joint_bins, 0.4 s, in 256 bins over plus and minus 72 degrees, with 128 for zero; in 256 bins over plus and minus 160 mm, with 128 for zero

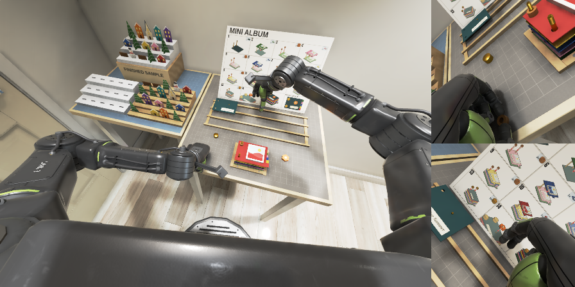R joints 75 32 -77 83 52 -65 44, 616 -129 94, -1 0 -100, 98 18 -1, 74, tips 15 2 125, 24 91 126, 6 91 125, -10 40 66, -21 39 60. L joints 56 38 -93 131 17 -86 85, 358 75 -4, 0 1 -100, -98 17 0, 4, tips 18 -32 106, 18 -58 107, 6 -43 74, -10 -40 65, -21 -40 59. Torso joints 392. Base. Head 5 57. Camera 93 6 548, 55 5 -84, 9 -100 0

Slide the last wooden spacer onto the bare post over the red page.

128 128 128 128 128 128 128 196 128 128 128 128 128 128 128 128 128 128 128 128 128 128 128 129 128 129 129 129 127 128 0 128 125 127 129 131 127 128 128 125 128 129 124 129 127 125 128 128 128 128 128 128
